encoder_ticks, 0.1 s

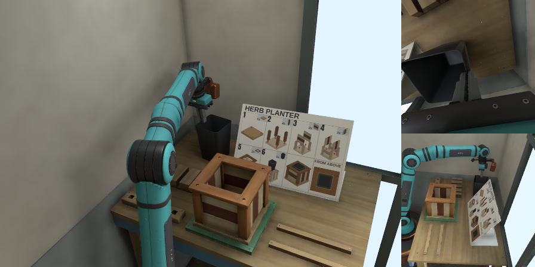R joints -35 10 82 -6 84 27, 661 392 177, 11 -5 -99, -14 99 -6, 4. Camera -233 -598 958, 56 63 -54, 71 -70 -8
1650,2162,2982,1980,3001,2360,4

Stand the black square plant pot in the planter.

1650,2162,2982,1980,3001,2360,0
